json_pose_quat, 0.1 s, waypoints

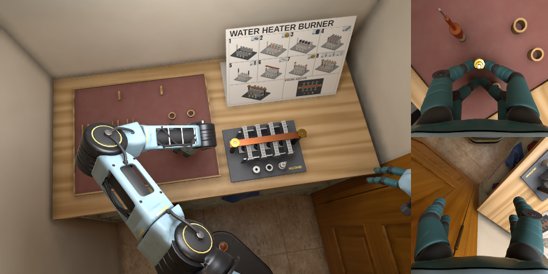R 547 -77 241, 0 0 -100, 0 100 0, 112, tips 19 -66 131, 19 66 131, -19 66 131, -19 -66 131. L 294 488 48, -9 36 -93, 97 25 0, 13, tips 19 14 131, 19 -15 131, -19 -5 131, -19 7 131. Base. Camera 121 231 1077, 22 20 -95, 67 -74 0
{"right": {"position": [0.547, -0.077, 0.241], "rotation": [0.001, 0.000, -1.000, 0.001], "gripper": 0.112, "thumb": [0.019, -0.066, 0.131], "index": [0.019, 0.066, 0.131], "middle": [-0.019, 0.066, 0.131], "ring": [-0.019, -0.066, 0.131]}, "left": {"position": [0.294, 0.488, 0.048], "rotation": [0.148, -0.602, -0.776, -0.116], "gripper": 0.013, "thumb": [0.019, 0.014, 0.131], "index": [0.019, -0.015, 0.131], "middle": [-0.019, -0.005, 0.131], "ring": [-0.019, 0.007, 0.131]}, "base": [0.000, 0.000, 0.000]}

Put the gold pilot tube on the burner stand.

{"right": {"rotation": [0.001, 0.000, -1.000, 0.000]}, "left": {"position": [0.296, 0.485, 0.080], "rotation": [0.151, -0.603, -0.775, -0.119], "gripper": 0.000, "thumb": [0.019, 0.007, 0.128], "index": [0.019, -0.004, 0.126], "middle": [-0.019, 0.006, 0.125], "ring": [-0.019, -0.004, 0.126]}}
